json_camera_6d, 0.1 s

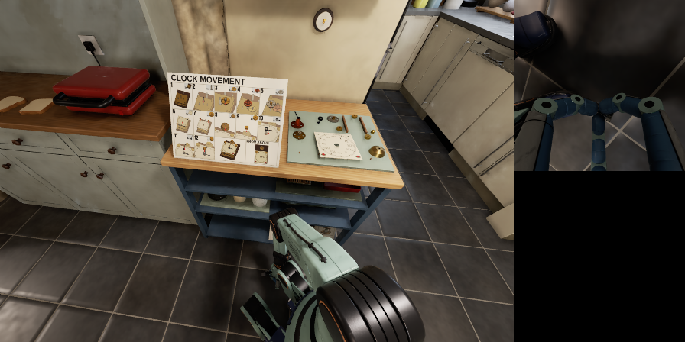R 113 625 1084, -5 88 48, 13 -47 87, 8, tips 0 -11 131, 10 3 132, -13 6 133. Base. Camera 1335, 0 -66 -75
{"arm": {"position": [0.113, 0.625, 1.084], "rotation": [-0.991, -0.105, 0.088, 0.128, -0.471, 0.873], "gripper": 0.008, "thumb": [0.000, -0.011, 0.131], "index": [0.010, 0.003, 0.132], "middle": [-0.013, 0.006, 0.133]}, "base": [0.000, 0.000, 0.000]}

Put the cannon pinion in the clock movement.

{"arm": {"position": [0.113, 0.621, 1.084], "rotation": [-0.991, -0.105, 0.089, 0.128, -0.471, 0.873], "gripper": 0.000, "thumb": [0.000, -0.011, 0.131], "index": [0.005, 0.003, 0.130], "middle": [-0.008, 0.004, 0.130]}, "base": [0.000, 0.000, -0.001]}
